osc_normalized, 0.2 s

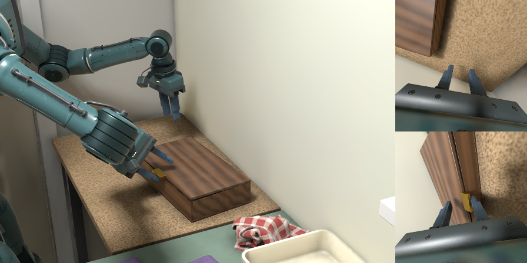R 441 -69 77, 72 16 -68, -66 -15 -74, 45. L 538 185 107, 12 2 -99, -33 94 -2, 36. Base. Camera 121 -1456 841, 26 87 -43, 95 -30 -3

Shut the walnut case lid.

[0.000, 0.000, -0.017, 0.000, 0.000, 0.000, 0.19, 0.000, 0.000, 0.000, 0.000, 0.000, 0.000, 0.35, 0.000, 0.000, 0.000]
